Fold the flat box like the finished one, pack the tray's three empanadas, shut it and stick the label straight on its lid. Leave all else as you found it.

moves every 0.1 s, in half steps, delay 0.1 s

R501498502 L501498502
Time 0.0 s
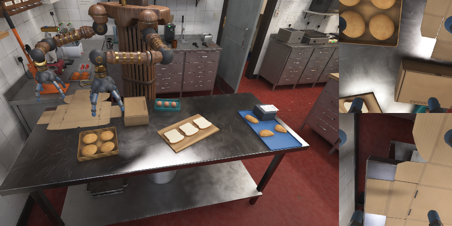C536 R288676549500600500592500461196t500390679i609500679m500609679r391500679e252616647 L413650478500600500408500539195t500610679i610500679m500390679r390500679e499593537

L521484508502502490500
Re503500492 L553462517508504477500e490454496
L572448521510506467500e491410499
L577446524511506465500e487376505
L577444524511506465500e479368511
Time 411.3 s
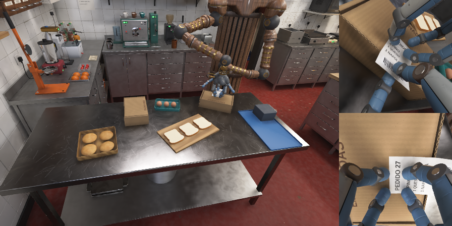C536 R609682575500600499589500545036t500473679i528501680m500528679r473501679e526577628 L614683597474542413488409459000t500507679i626500673m500491679r371500670e734671661

R508472523t500499500 L502498504r509500505
R498466512499500498500t500504498i499499499 L501492502500500500500
R482462494498500496500 L501482497504500498500
R470462480500500496500e480474519 L502476495506500499500r504500501
R466466476499500494500t500502499 L501474491506500499500
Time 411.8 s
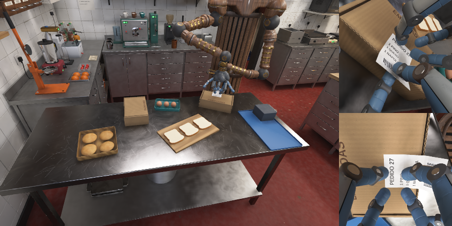C536 R608675578502600499589499545036t500472680i527500679m500527679r473500678e523573632 L613681597475544414487410458000t500507679i626500673m500491679r381500676e733672662

R471474478 L500470485507500497500
R484484487499500498500 L499468483509502496500
R490488496499500498500 L498470481510502498500
R488490498498500496500 L500478480508502499500e466506538
R485492500 L501486482506502499500e480500509
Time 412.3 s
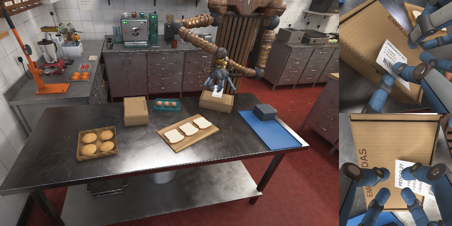C536 R601669573505600499589496545035t500473679i527500679m500527679r473500678e519569636 L613674592475552418484415450000t500507679i626500673m500491679r384500676e725674671

R478492499498500496500 L500486480504502498500e487496479
R451482493497500493500 L498488470504502498500e492490447
R426474490495502489500 L495490463504502500500
R447480494496502491500 L496492476
R484492503 L500496496502502499500
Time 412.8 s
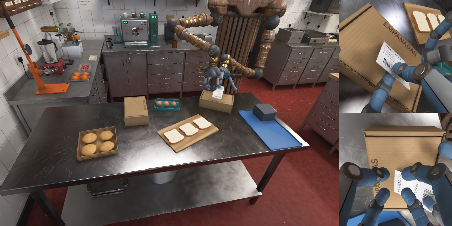C536 R589665571512599496589491545035t500473679i527500679m500527679r473500678e511569647 L611671585475557422482418446000t500507679i626500673m500491679r384500676e722672664

R503498503
hold
hold
L501500502
hold
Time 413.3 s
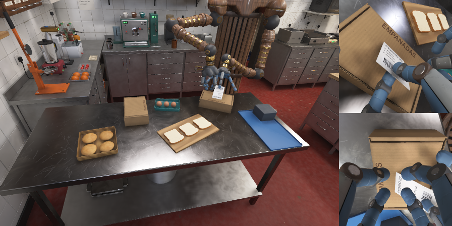C536 R587664571513599495589490545034t500473679i527500679m500527679r473500678e510569649 L611670584474558422481418445000t500507679i626500673m500491679r384500676e722672662

hold
hold
R505498502
hold
hold
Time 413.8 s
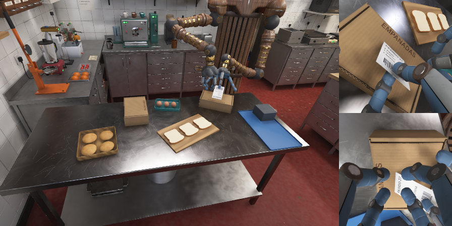C536 R587664571513599495589490545034t500473679i527500679m500527679r473500678e510569649 L611670584474558422481418446000t500507679i626500673m500491679r384500676e722672662

R538522492503500507500e531506450 L501510502500498500500
R575546483506500515500e560512407 L499522503500496500500
R591556479505500517500e577522395 L501526502500494500500
R579554481505500517500e573526412 L501526502
R547548493e551524446 L500524504498498501500
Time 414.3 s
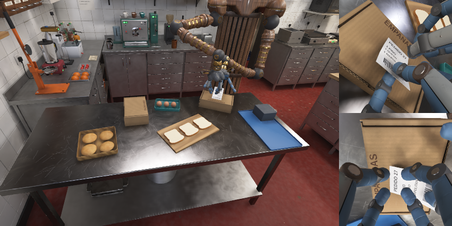C536 R599673567505600499590496544034t500473679i527500679m500527679r473500678e521572633 L611675584477558422483418445000t500507679i626500673m500491679r384500676e721672663

R516540502499500503500e519524483 L500520504
R501528506 L499512507500500500500
R500516504
R501510502
hold
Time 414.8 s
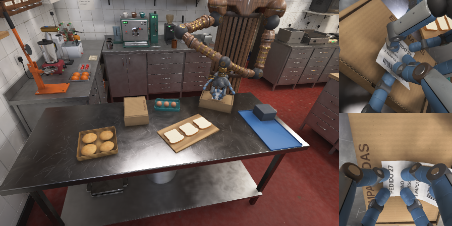C536 R605682566501600500590499544032t500474678i526500678m500526678r473500678e527576627 L610679584478557421483418445000t500507679i626500673m501491679r384500676e721672665

R503508501t500499501i501501502r500500501 L504498500
Ri502501502m501502501
Rt500498501m501503501
hold
Rt500497502i503501502
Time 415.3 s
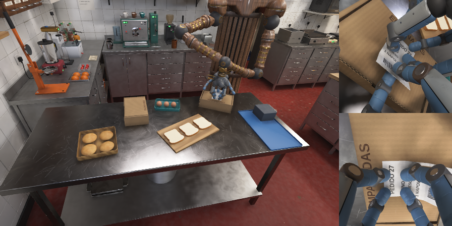C536 R605682566500600500590500544031t500475678i525500678m500525678r474500678e528577626 L610679584477558421483418445000t500507679i626500673m500491679r384500676e721672665

Ri504501502m500503502r499499501 L504498500
Rr498499501
Rm500503502
Rt500496502i505501502m500504502r498499501
hold
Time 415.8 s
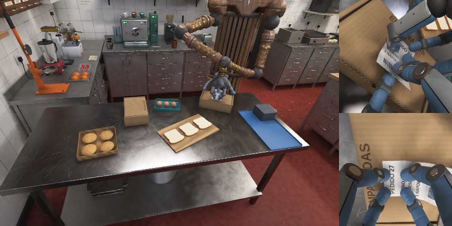C536 R605682566500600500590500544031t500475678i525500678m500526678r474500679e528576626 L610679584477558421483418445000t500507679i626500673m500491679r384500676e721673666

Lt500496498i501500499m500505497
Rt500495502i506501502r497499501 Lt500499500i501500500m501500500
Rm500505502 Lt500501500i501500500m500499500
Lt500502500m500498500
Lt500503499m500498499
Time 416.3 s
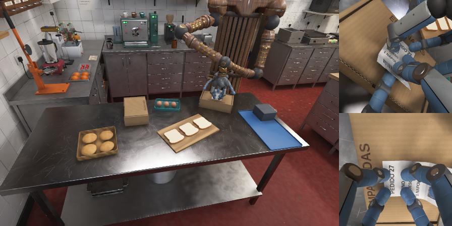C536 R605682566500600500590500544032t500475678i526500678m500526678r474500678e528577626 L610679584477558421483418445000t500508679i626500673m499489680r384500676e722673666

Rt500494502 Lt500504500i501500499m501498499r498500499
Ri506501503r497499502 Lt500508500i509500494m501493499r487500493
Rm499506503 Li512500492r483500491
Rt500494503r496499502 Li517500487m501495499r479500487
hold
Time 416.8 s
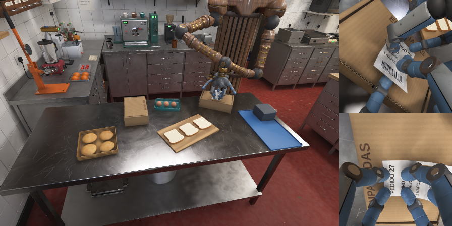C536 R605682566500600500590500544034t500473678i526500679m500526679r474500679e528576626 L611679584477557421483418445013t500516679i633500668m499483679r371500670e722672666

Li509500493m501497499r489500492
Li509500492r493500495
L504500509i509500492m501498500r494500495
Rr496500501 L507500521i505500496
Ri506500502 L510498528i505500496
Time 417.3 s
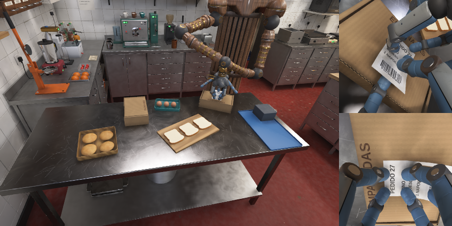C536 R605682566500600500590500544034t500473679i527501679m500527679r473499679e528576626 L611679584477558421483418445016t500517679i643500661m500481678r356500659e722673666

Rt500496502 L510496533
Rm499504501r497500502 L509496531i501500499m500501500e499504539
Ri502498501m498502500r499500501 L509496531498500501500i501500499m500503500e506502524
Ri501497501 L510496524m499503500e513500499
Rm499501500r500501501 L510498519498500501500i502500498m499503500e520498476
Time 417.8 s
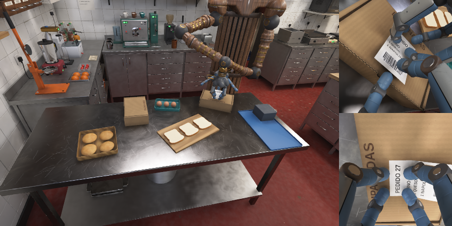C536 R605682566501600500590500544038t500473679i530502680m500530680r471500679e528577626 L613678592477557421484418445016t500517679i644500659m501481679r354500657e722674677

Ri500497501m499499500 L510498528496500502500
L512496538
Ri498496500m501497499r500501500 L511498530498500501500
Rt500497501m501497499r501501500 L506500515
Ri498496499 Li503500497
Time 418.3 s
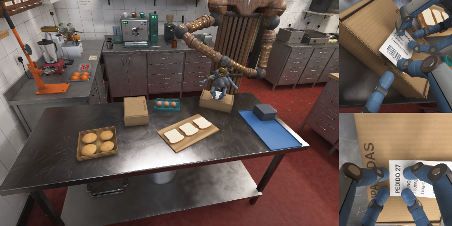C536 R605682566500600500590500544037t500472679i529501680m499529680r472500679e528576626 L615678599476554419485416448014t500517679i644500660m500483679r354500657e729673668

Rt500497501i498497499
hold
Rt500497502i499500500r501500500
hold
R500508504501500502500i499501500
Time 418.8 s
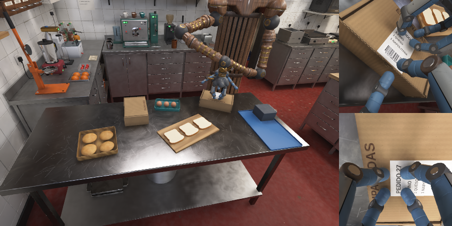C536 R605682566500600499590500544035t500473679i527498679m500527679r472501679e527577627 L615678599476555420485416448014t500517679i644500660m500483679r354500657e729673668

R502506506494500502500i499501500
R502504506489500505500i499502500r501499500
R502502506487500505500t500497501
R503500503486500504500t500499500i500503500m501500500
R501500497t500502499
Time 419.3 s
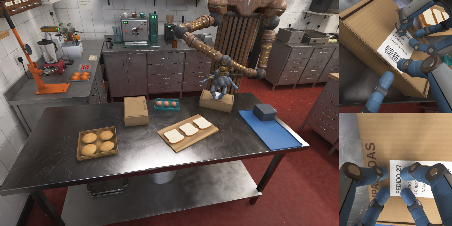C536 R605682566497600491590507544037t500470680i525499679m500526678r473500679e527576627 L615678599476555420485416448014t500517679i644500660m500483679r354500657e729673668

R499502492t500503499i501502501
R498502490i502501501
R498502490t500501499
R497502488i502499501m499501501
R498502490i502498501
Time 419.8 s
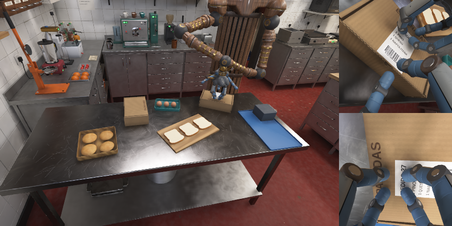C536 R605682564497599489590508544034t500473679i526503678m501526678r474500679e527576627 L615678599476555420485416448014t500517679i644500660m500483679r354500657e729673668

Ri502497501
R499502498i502497501
Ri502496501
hold
R502500504m498502501 L510492504
R504492509502500499500i503497501 L538472517500504500500
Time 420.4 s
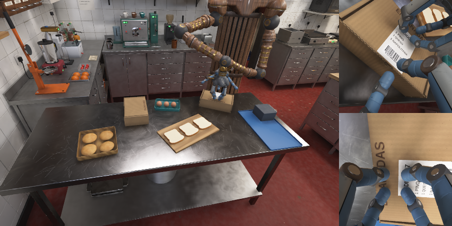C536 R604682563497599489590508544034t500473679i526500678m501526678r474500679e527576627 L615678599476555420485416448014t500517679i644500660m500483679r354500657e729673668

R509484516506498498500e501488497 L566458526500506500500
R514484529506498499500i500501500e501488497 L577456524502504499500
R519490544506500499500m501499500e495498504 L580456518
R518496553507500497500e492500508 L574458514503500497500
R517498556507500497500i499501500e494504507 L568462512503500497500
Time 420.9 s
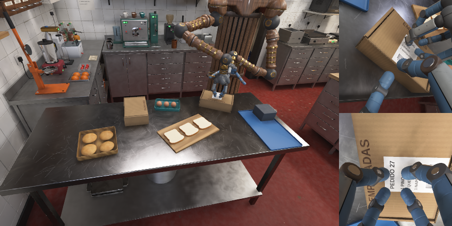C536 R608679571498600494589504545035t500473679i528499679m499527679r474500679e526574627 L633667604473555421483416448014t500517679i644500660m500483679r354500657e746667653

R517498556507500497500e496506506 L567464509504500498500
R516502552508500499500 L566464507504498498500
R511510537 L548476506
R509518520502500499500 L525488502
R506518508
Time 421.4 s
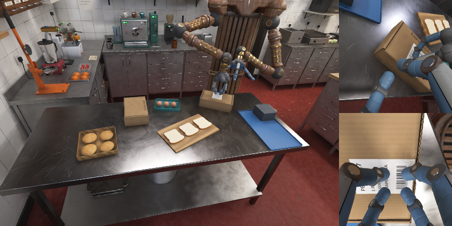C536 R611681583500600499589500545034t500473679i527500679m500527679r474500679e524575630 L648659606474557422482418446014t500517679i644500660m500483679r354500657e759662647

R502514504
R501508502
hold
R497508493
R493506483r499500501
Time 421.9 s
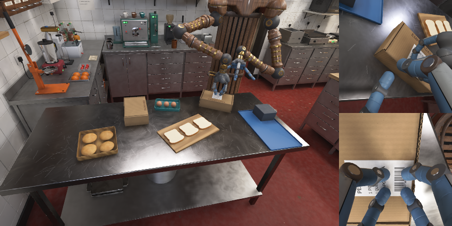C536 R611683583500600499589500545033t500474678i527500679m500527679r474500679e525577630 L648658606474557422482418446014t500517679i644500660m500483679r354500657e759662647

R492506475t500499501r498499501
R491506473i500499500r497499501
R491506473t500498502m499501500r496499501
R491508473500500500500t500496502
R491508473r495499502
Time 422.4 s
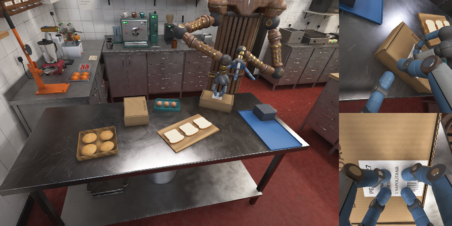C536 R609683577500600500589500545030t500477678i526501679m501526679r475501678e526577629 L648658606474557422482418446014t500517679i644500660m500483679r354500657e759662647

R491508473t500494503
R491508473t500493503r495498502e511500489
R492508475m498500500
R493508483t500492504r494498503
Rt500491504i501499500
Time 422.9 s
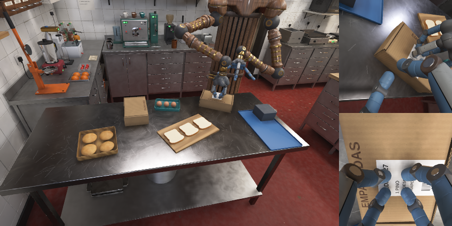C536 R607682571500600500589500545031t500476678i526500679m500527679r475500678e527576627 L648658606474557422482418446014t500517679i644500660m500483679r354500657e759662647

hold
Rt500490504m501500500r494499503
Rr493499503
Rt500489504
L501500502
Rt500489504 L499500503
Rt500489505r492499504
Rt500489505i499500500
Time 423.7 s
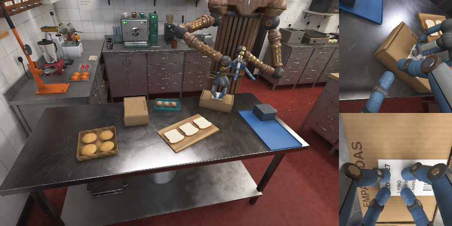C536 R607682570500600499589500545033t500475678i527500679m500527679r474500678e527576627 L648659606474557422482418446014t500517679i644500660m500483679r354500657e759662647

hold
R497510499
R497502499t500489504 L511494500t500505500m500495500
R496484500 L530482500t500510500m500490500
R498474501t500492503r494500502 L530480500t500515500m500485500
Rt500503499r502501499 L518490501t500514500m500485500
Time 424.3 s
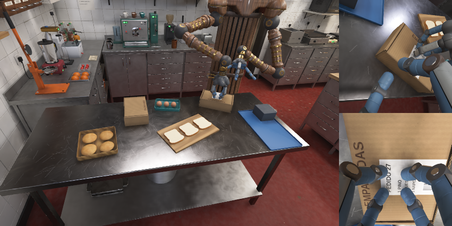C536 R607681570500600500590500545042t500465682i526500679m500527679r468499681e527575627 L651657606474557422482418446022t500521679i644500660m500480679r354500657e762661646

R503492503t500508497r505501497 L506496504
Rt500509497r506501497
R501498502
R495488504t500497499i506500500m500505500r496500499
R483468512499500498500t500494499i508500500m500507500r494500500
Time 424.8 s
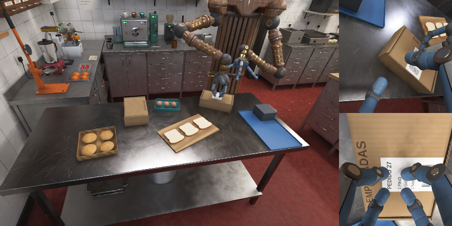C536 R607679570500600500589500545035t500472679i526500679m500527679r472500679e526574628 L653656606474557422482418446050t500535679i644500660m500465679r354500657e763660646

R474450515498500494500e468470533
R470444517498500494500t500497500
R467442519498500494500t500497500i503500500m500504500r497500500
R462438523499500494500
R454432524499500494500t500495500i505500500m500505500r495500500
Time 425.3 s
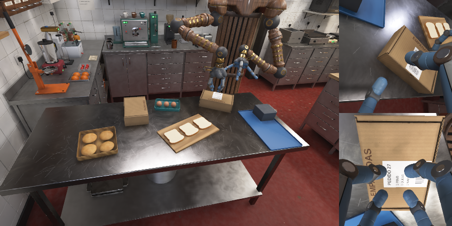C536 R599666574504600498589497545049t500466679i534500679m500534679r466500679e518567637 L653656606474557422482418446051t500535679i644500660m500465679r354500657e764660646

R449434528499500494500t500491500i510500500m500509500r490500500e458464566 Le500502500
R445436530499500494500t500495500i505500500m500505500r495500500e462464568
R447436529499500492500t500493500i508500500m500508500r492500500e465468571
R457450523t500490500i510500500m500511500r489500500
R481476512t500485500i515500500m500515500r484500500
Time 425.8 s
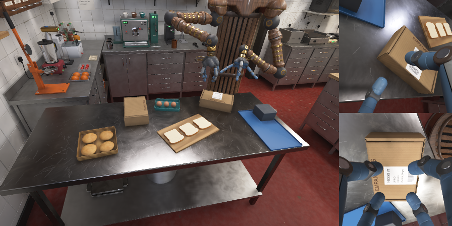C536 R585648581511599496589492545065t500457679i542500678m500542679r458500679e506557657 L653656606474557422482418446051t500535679i644500660m500465679r354500657e763660646

Rt500486500i514500500m500514500r486500500
hold
R503500501500500500500 L503500501
hold
Rr499500500
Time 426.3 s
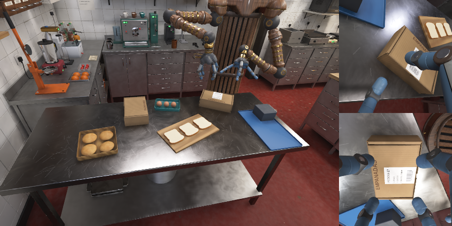C536 R582645582512599496589491545099t500440679i559500679m500559679r441500679e505555660 L653656606474557422482418446051t500535679i644500660m500465679r354500657e764660646

hold
hold
hold
hold
hold
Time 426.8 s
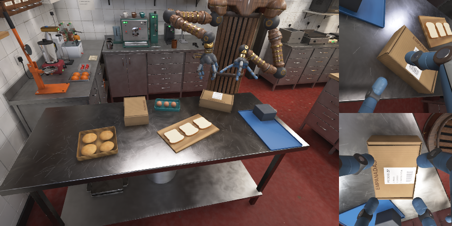C536 R582645582512599496589491545100t500440679i559500679m500559679r440500679e505555660 L653656606474557422482418446051t500535679i644500660m500465679r354500657e763660646

hold
hold
hold
hold
hold
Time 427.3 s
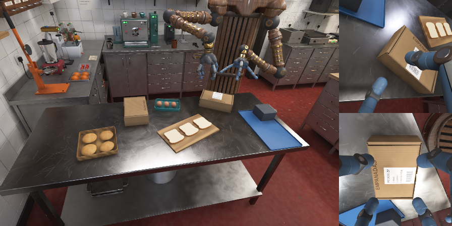C536 R582645582512599496589491545100t500440679i559500679m500559679r440500679e505555660 L653656606474557422482418446051t500535679i644500660m500465679r354500657e763660646

hold
hold
hold
hold
hold
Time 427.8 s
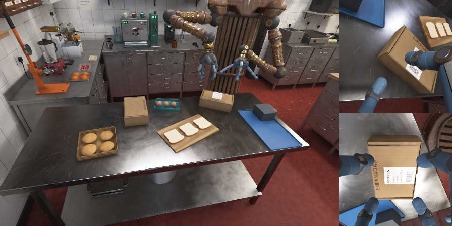C536 R582645582512599496589491545100t500440679i559500679m500559679r440500679e505555660 L653656606474557422482418446051t500535679i644500660m500465679r354500657e763660646

done
